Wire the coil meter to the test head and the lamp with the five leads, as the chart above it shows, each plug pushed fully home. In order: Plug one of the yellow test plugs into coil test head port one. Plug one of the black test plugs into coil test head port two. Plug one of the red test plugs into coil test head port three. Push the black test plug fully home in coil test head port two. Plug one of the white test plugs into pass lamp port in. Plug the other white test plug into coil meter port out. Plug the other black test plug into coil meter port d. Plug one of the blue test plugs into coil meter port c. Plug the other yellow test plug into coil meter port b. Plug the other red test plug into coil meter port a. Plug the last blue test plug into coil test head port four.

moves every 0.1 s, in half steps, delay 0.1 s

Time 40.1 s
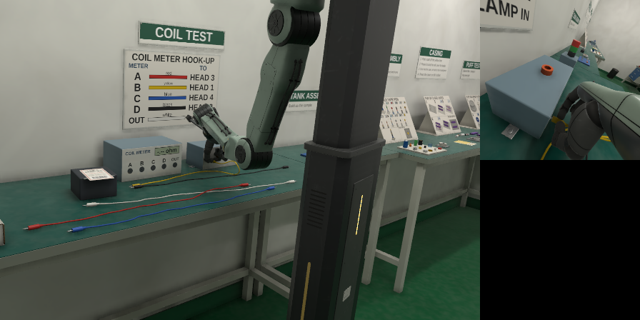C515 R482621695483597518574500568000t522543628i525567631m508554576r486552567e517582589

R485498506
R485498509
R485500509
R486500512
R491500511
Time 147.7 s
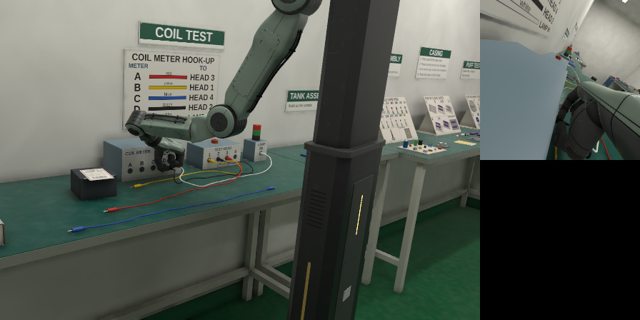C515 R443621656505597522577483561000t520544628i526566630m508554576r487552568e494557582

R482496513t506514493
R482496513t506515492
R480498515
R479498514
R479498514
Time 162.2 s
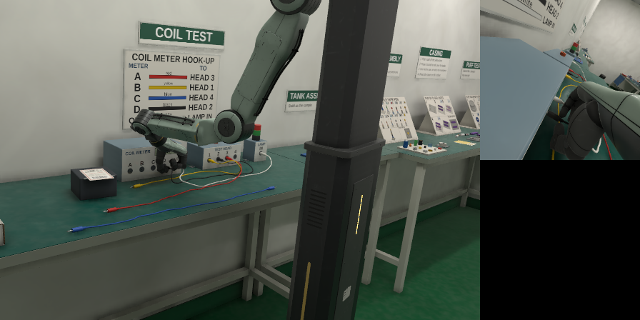C515 R443622655497598518574490566006t522539629i524575631m508553590r487548580e500560580

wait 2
R501498498t500503500i501497500
R503496497t500504500i501495500
R501496498
Rt500503500i500495500
Ri500495500
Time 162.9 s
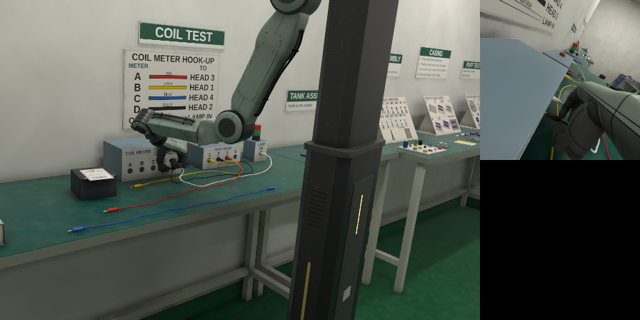C515 R444622655497598518574490566000t522542629i525570631m508553590r487548580e500560580

Rt500503500i500495500
Rt500499500i501495500
Rt500506497i501494497m500500498r500500499
R500502500t502514493i503488492m500499496r500500496
Rt502519490i503484489
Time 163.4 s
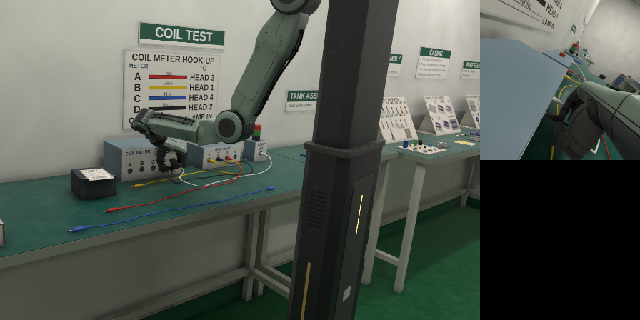C515 R444622655497598518574490566000t522543629i525565631m508553589r487548579e500560580

R496502502m500500496r500500496
R491500505m500500496r500500497
R491500505m500500496r500500497
R489498507m500500496r500501497
R485498509m500500496r500501497
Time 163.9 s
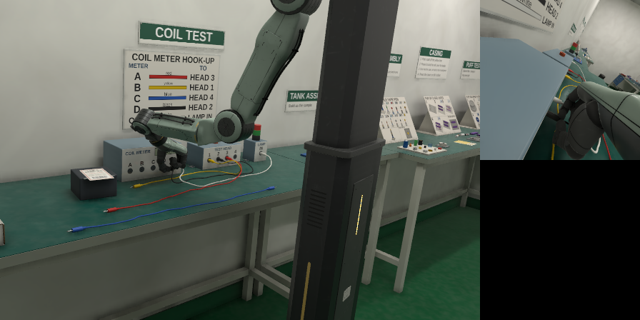C515 R444622655497598518575490566000t521546628i526565630m508552582r487548573e500560580

R484498510
R482496509m500501497r500501497
R482496509
R483496512
Rm500501498r500502499
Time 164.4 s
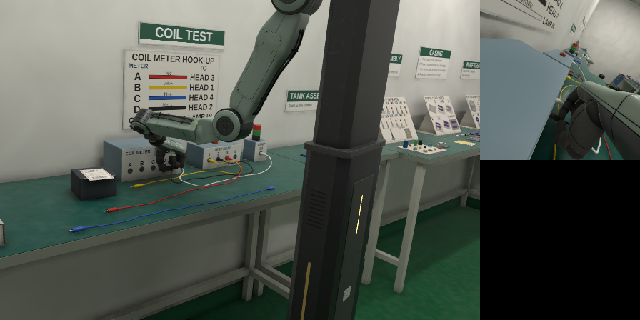C515 R443622655497598518575490565000t521546627i526565631m508553577r487550569e499559581

R484496513
R486498514
hold
R484500513
R484500510
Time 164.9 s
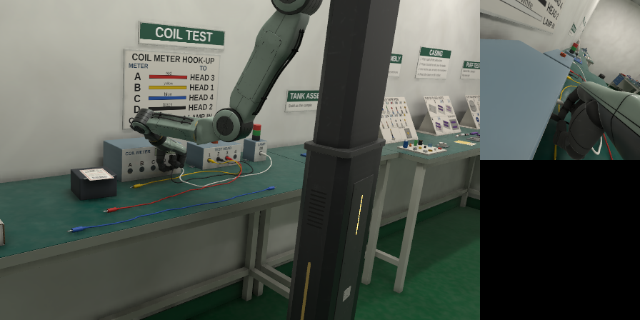C515 R443622656497598519575490565000t520546627i526565631m508554575r487552568e498559581

R484500507
R484498507
R482496509
hold
R485496509
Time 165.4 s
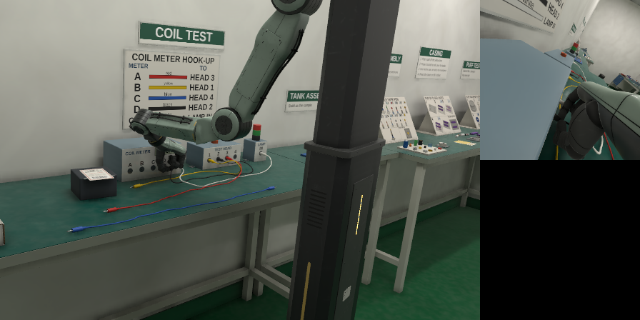C515 R442622656497598518575490565000t521547627i526565631m508554575r487552568e498558581

R489496507500498500500
R495496503
R497496500
R501498498
R503498497
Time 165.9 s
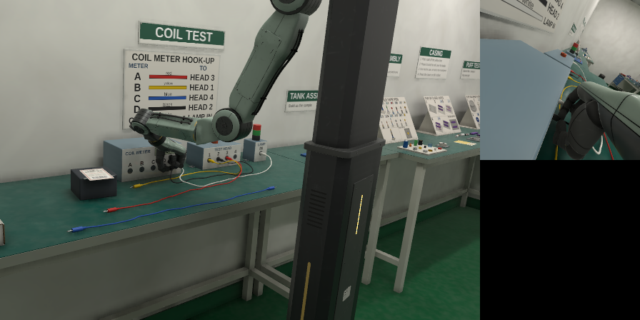C515 R442622656497598519575490565000t521546628i526565631m508554575r487552568e499559581

R504498495
hold
hold
R497500500
R495500503
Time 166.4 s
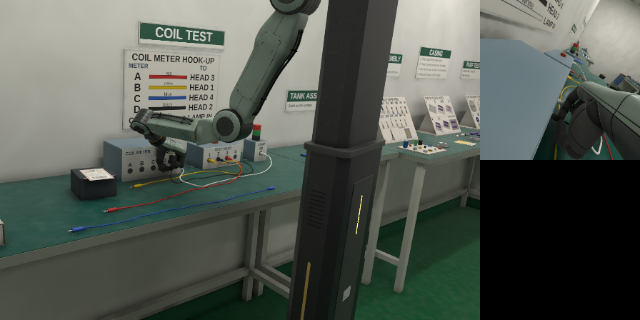C515 R443622656497598518575490566000t522546628i526565631m508554575r487552568e499559581

R496498502t502510494i501489493m500499503r500498502
R497498500t501500499i500500498m500498509r500497508
R500500500t501493501i499508500m500499512r500499508
R501496496t501492501i499509500m500500506r500499507
R504480483500496500500t501493501i499508500m500500503r500499505
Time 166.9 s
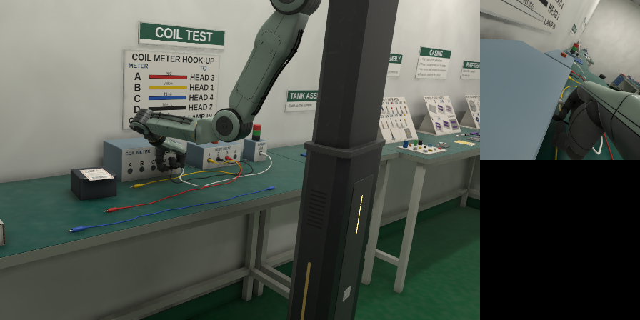C515 R442622656497598518575490566000t522542628i524570630m508552586r487550575e499559581

R503466464500492500500t500499500i500501500m500500503
R495464437499482502500t500498500i500502500
R485472413499472502500t500497500i500502500
R478484400499466502500
R473492396497462500500m500500501
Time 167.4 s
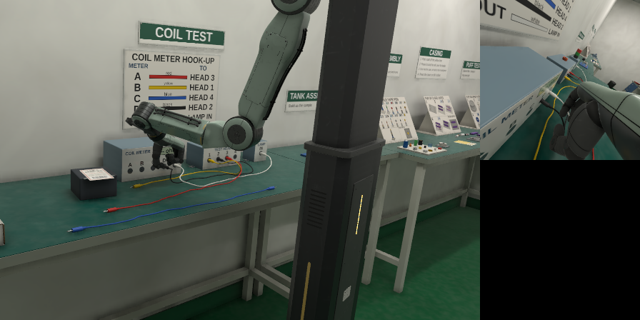C515 R440614640493598517563491577009t522536628i524576630m508552589r487549579e507563573

R472498398497462500500
R472500398497462500500
R470502397496460502500
R469502398496460502500
R469502398494462501500
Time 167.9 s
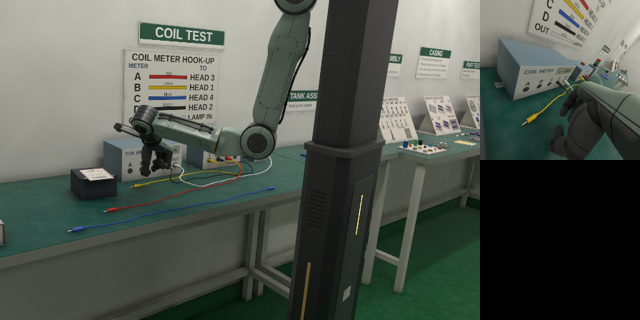C515 R432613612487598512531492595010t523535628i524577630m508552590r487549579e518566564

R469502398494462501500
R471504399496462502500
R469504398496462502500
R468502397494460501500
R469502398496460499500
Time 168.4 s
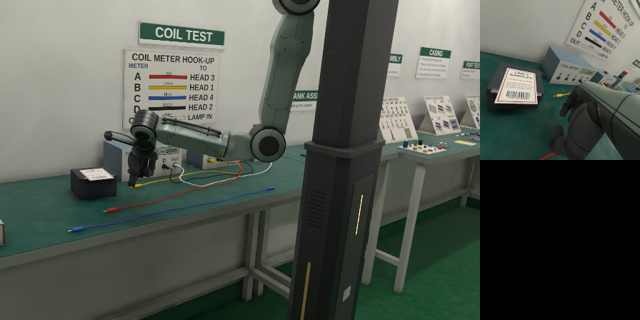C515 R424614583484599505496495600010t523535628i524577630m508552590r487549579e524567561

R469502398496462499500
R469502398496462499500
R468502397494460501500
R468502397494460501500
R468506400496462499500
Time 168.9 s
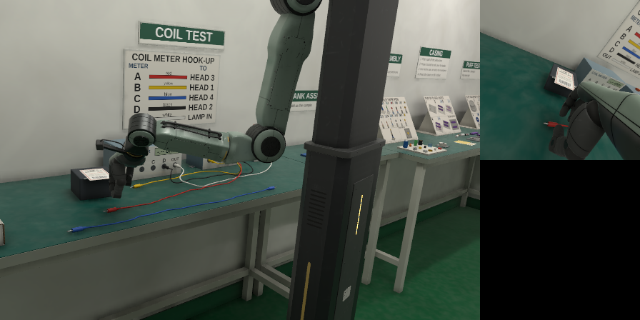C515 R415614555485599496460497592010t523535628i524577630m508552590r487549579e522566558

R470510404496464499500
R474512417496468499500
R479516434496474499500
R487520459497484500500
R495520478497492500500
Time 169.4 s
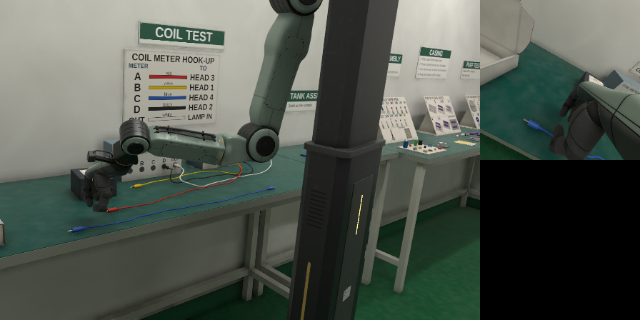C515 R409617533488599490436500577010t523535628i524577630m508552590r487549579e517565554

R498516490
R498510499
hold
hold
hold
R486510486
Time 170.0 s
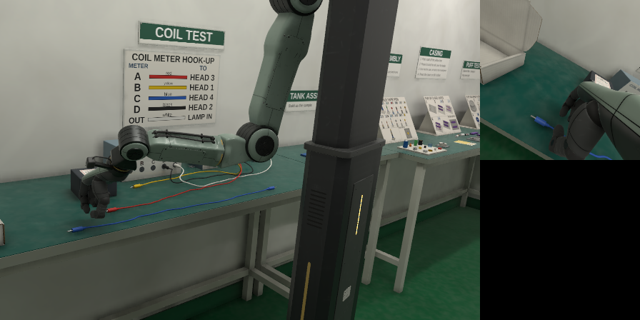C515 R408620531488599489434500575010t523535628i524577630m508552590r487549579e516565553

R472522475
R472532475
R479536481
R490530490
R498520499
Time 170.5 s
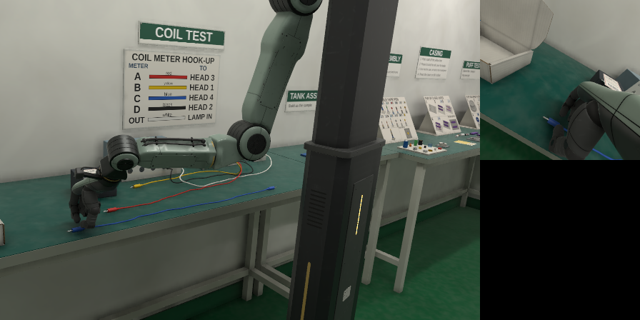C515 R403627526488599489434500575010t523535628i524577630m508552590r487549579e510564550

R502510501
hold
hold
Rt500501500i500499500
Rt500505500i500496500
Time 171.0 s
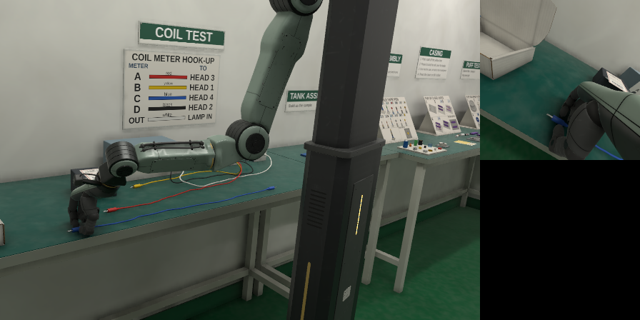C515 R403630526488599489434500575010t523535628i524577630m508552590r487549579e509563549

Ri500496500
Ri500495500
Ri501495500
Ri501495500
Rt500502500i501495500
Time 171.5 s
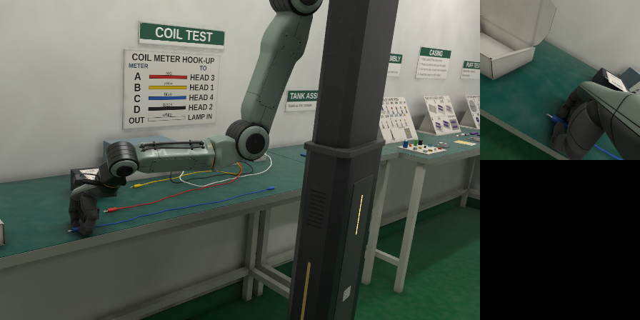C515 R403630526488599489434500575002t523540628i524571630m508552590r487549579e509563550

Rt499503500i500495500
Rt500502499i500498499
Rt501508495i501493495m500500497r500500498
Rt502514492i503487491m500499496r500500496
Rt502516492i503486491m500500496
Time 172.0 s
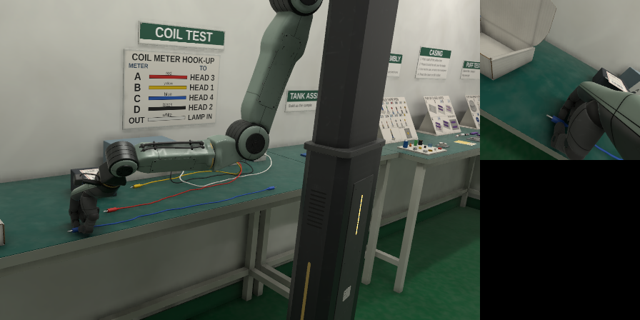C515 R403630526488599489434500575000t522542628i525567630m508552589r487549579e509563550

Rt502516493i502485492m500500496r500500497
Rm500500496r500500497
Ri502484491m500500496r500500497
Rm500500496r500501497
Rm500500496r500501497
